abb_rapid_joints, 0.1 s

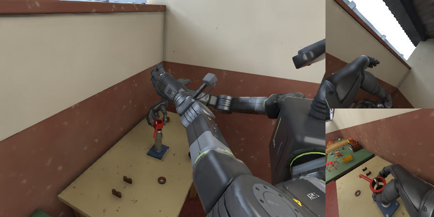R joints 66 27 -43 59 101 -74 2, 590 -105 193, -40 63 -66, 85 52 -2, 47, tips 15 15 124, 23 76 125, 6 77 125, -10 42 56, -22 42 51. L joints 132 52 -116 126 -15 -34 -162, 466 33 519, 25 -97 -2, -90 -23 -38, 96, tips 15 12 123, 21 -106 124, 4 -106 125, -13 -107 122, -28 -104 102. Torso joints 293. Base. Camera 246 612 724, 35 -80 -49, -91 -41 2
T_ROB_R: MoveAbsJ [65.8,27.4,-42.6,59.0,100.8,-73.8,1.6], vmax, fine, tool0;
T_ROB_R: g_MoveTo 46.8;
T_ROB_R: Set_thumb [14.6,15.1,124.1];
T_ROB_R: Set_index [23.3,76.4,125.1];
T_ROB_R: Set_middle [6.3,77.4,124.9];
T_ROB_R: Set_ring [-10.0,42.0,56.1];
T_ROB_R: Set_little [-21.8,41.6,50.7];
T_ROB_L: MoveAbsJ [132.4,51.6,-116.3,126.3,-14.8,-33.7,-162.0], vmax, fine, tool0;
T_ROB_L: g_MoveTo 96.0;
T_ROB_L: Set_thumb [15.0,12.0,123.1];
T_ROB_L: Set_index [21.1,-105.6,124.2];
T_ROB_L: Set_middle [4.0,-106.2,125.3];
T_ROB_L: Set_ring [-12.5,-106.9,121.5];
T_ROB_L: Set_little [-28.1,-104.4,102.2];
Set_torso [293.0];
Set_base [0.0,0.0,0.0];

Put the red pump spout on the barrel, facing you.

T_ROB_R: MoveAbsJ [65.4,27.3,-42.6,59.0,100.6,-73.3,1.3], vmax, fine, tool0;
T_ROB_R: g_MoveTo 32.3;
T_ROB_R: Set_thumb [16.5,36.8,120.1];
T_ROB_R: Set_index [22.5,66.0,123.3];
T_ROB_R: Set_middle [6.0,65.4,122.0];
T_ROB_R: Set_ring [-10.1,42.2,55.9];
T_ROB_R: Set_little [-21.4,41.7,50.7];
T_ROB_L: MoveAbsJ [132.3,51.7,-116.3,126.2,-14.9,-33.6,-161.9], vmax, fine, tool0;
Set_base [0.1,0.1,0.0];
